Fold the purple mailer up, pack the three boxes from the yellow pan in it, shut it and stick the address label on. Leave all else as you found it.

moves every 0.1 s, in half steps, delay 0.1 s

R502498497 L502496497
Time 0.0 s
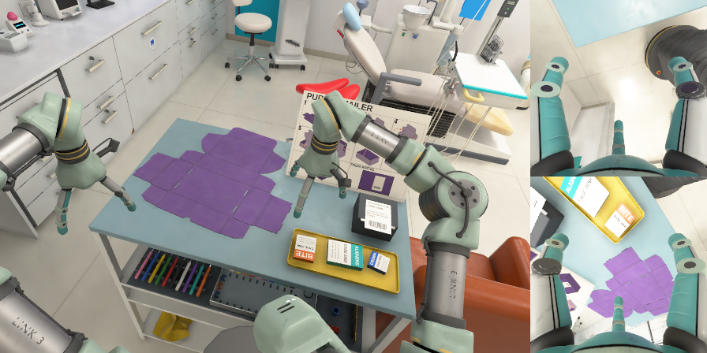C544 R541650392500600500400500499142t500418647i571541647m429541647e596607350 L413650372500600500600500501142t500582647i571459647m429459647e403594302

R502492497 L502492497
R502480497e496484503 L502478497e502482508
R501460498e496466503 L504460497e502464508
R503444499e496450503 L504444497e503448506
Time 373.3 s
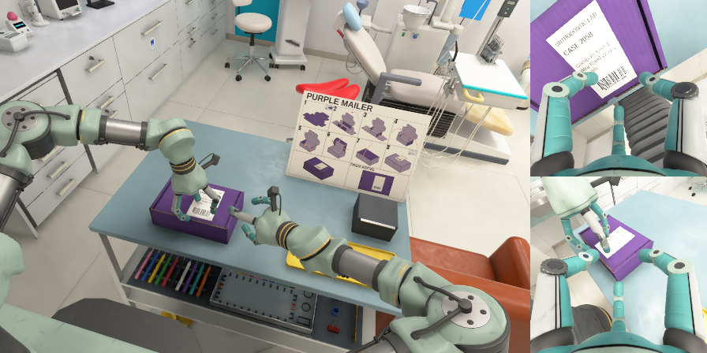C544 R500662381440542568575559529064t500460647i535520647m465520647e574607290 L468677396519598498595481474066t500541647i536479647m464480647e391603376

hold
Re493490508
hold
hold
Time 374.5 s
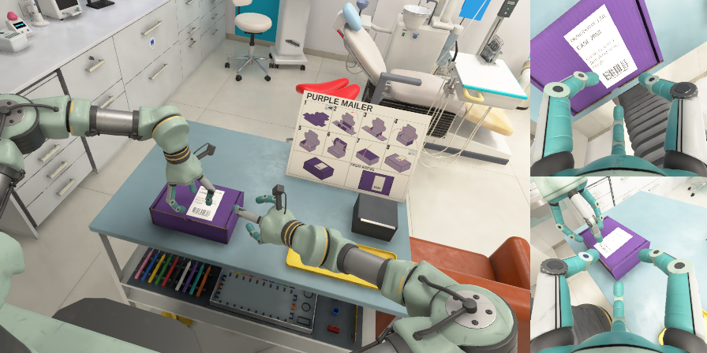C544 R504659380440542568575559529064t500460647i535520647m465520647e574604287 L462666398519598498595481474065t500540647i535480647m465480647e385597373

R525474491 L406432521
R525476491 L397442520
R525476491 L393452520
R524478490 L388460520
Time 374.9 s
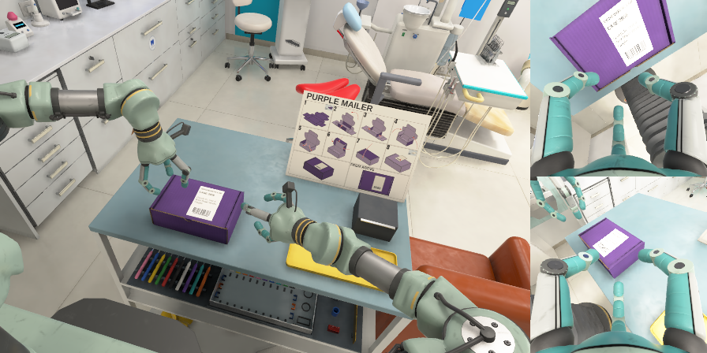C544 R509655379441542568575559529064t500460647i535520647m465520647e577607281 L444655402519598498595481474065t500540647i535480647m465480647e371593369

R521478491e512524479 L399466517
R513486493e509520489 L432478510
Re504512497
hold
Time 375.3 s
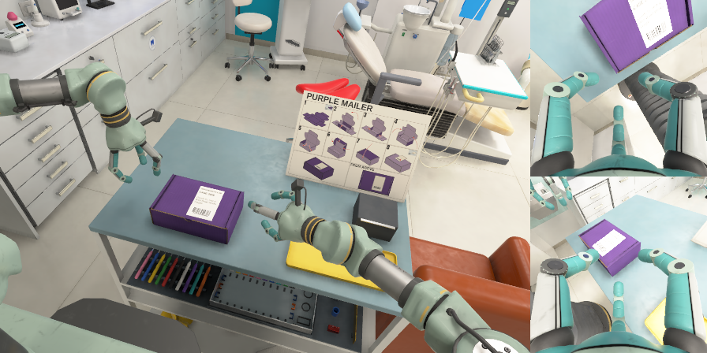C544 R512652378441542568575559529064t500460647i535520647m465520647e579611277 L431651404520598498595480474065t500540647i535480647m465480647e361592366

hold
hold
hold
hold
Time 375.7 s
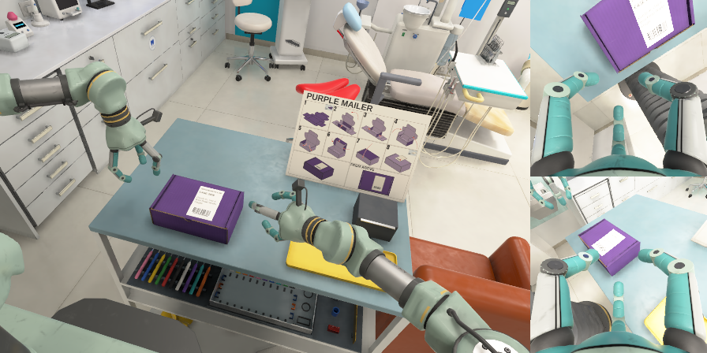C544 R512653378440542568575559529064t500460647i535520647m465520647e579610277 L431651405519598497595481474065t500540647i535480647m465480647e361592366

R494494494
hold
hold
hold
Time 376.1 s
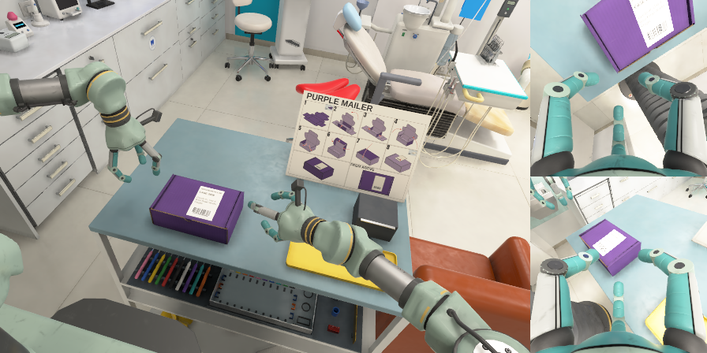C544 R512652378440542568575559529064t500460647i535520647m465520647e579610277 L431651405519598498595481474065t500540647i535480647m465480647e361592366

hold
hold
hold
hold
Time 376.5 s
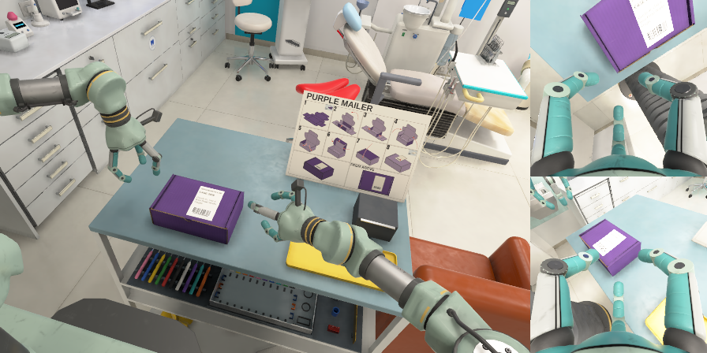C544 R512652378440542568575559529064t500460647i535520647m465520647e579610277 L431651405519598498595481474065t500540647i535480647m465480647e361592366

hold
hold
hold
hold
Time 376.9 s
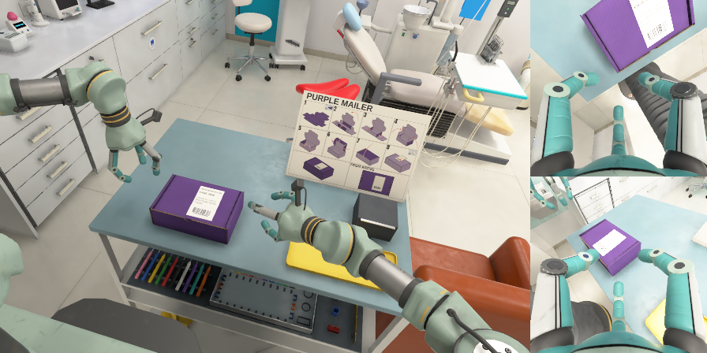C544 R512652378440542568575559529064t500460647i535520647m465520647e579610277 L431651405519598498595481474065t500540647i535480647m465480647e361592366

done
